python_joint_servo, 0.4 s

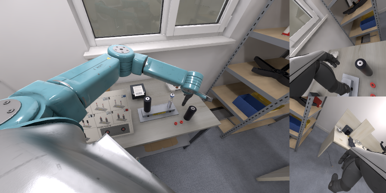R joints 94 58 -89 107 -126 105 -70, 504 -379 280, 0 0 -100, 41 -91 0, 22, tips 16 21 106, 17 72 108, 6 44 74. L joints 92 21 -100 92 48 -76 89, 563 71 206, 0 1 -100, -99 -14 0, 70, tips 16 -4 125, 24 -89 126, 7 -89 126. Torso joints 334. Base. Head 36 48. Camera 123 46 638, 54 39 -74, 59 -81 0
right.servo_j([1.637, 1.010, -1.547, 1.864, -2.194, 1.824, -1.215])
right.gripper.move(0.022)
right.move_thumb(0.016, 0.021, 0.106)
right.move_index(0.017, 0.072, 0.108)
right.move_middle(0.006, 0.044, 0.074)
left.servo_j([1.603, 0.362, -1.743, 1.613, 0.835, -1.325, 1.555])
left.gripper.move(0.070)
left.move_thumb(0.016, -0.004, 0.125)
left.move_index(0.024, -0.089, 0.126)
left.move_middle(0.007, -0.089, 0.126)
torso.move(0.334)
base.move(0.000, 0.000, 0.000)
head.move(0.627, 0.837)

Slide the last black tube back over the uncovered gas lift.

right.servo_j([1.635, 1.009, -1.548, 1.864, -2.195, 1.822, -1.214])
left.servo_j([1.490, 0.124, -1.759, 1.229, 0.799, -1.142, 1.417])
left.gripper.move(0.071)
torso.move(0.335)
head.move(0.626, 0.836)
